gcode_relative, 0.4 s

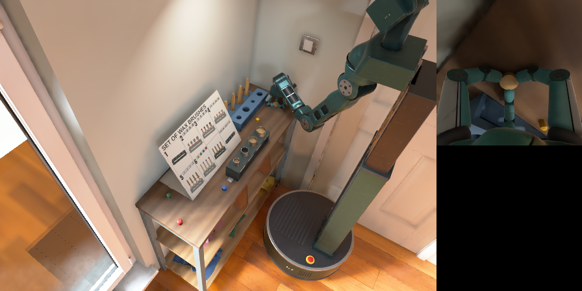R 450 -256 -2, 0 0 -100, -33 95 0, 26, tips 0 -23 135, 18 11 135, -18 10 135. Base. Camera 18 1042 1233, 34 -54 -77, -84 -54 1

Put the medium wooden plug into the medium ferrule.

G91 G1 X-2.2 Y35.6 Z32.8 A0.0 B0.0 C9.6 S11.3
